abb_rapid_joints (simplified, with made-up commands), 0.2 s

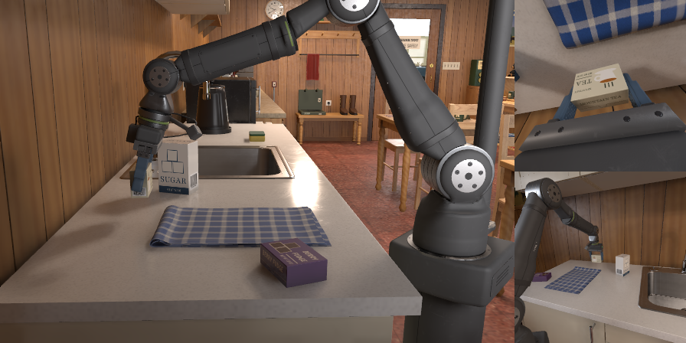R joints 48 40 69 2 57 -6, 475 -493 82, 19 -17 -97, 68 74 0, 77. Camera 1038 347 330, -72 -65 -23, -67 74 1
MoveAbsJ [47.8,39.7,68.8,1.8,57.2,-6.0], v10, fine, tool0;
g_MoveTo 77.3;

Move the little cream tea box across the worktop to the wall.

MoveAbsJ [44.5,45.6,59.7,0.2,59.8,0.0], v300, fine, tool0;
g_MoveTo 73.6;
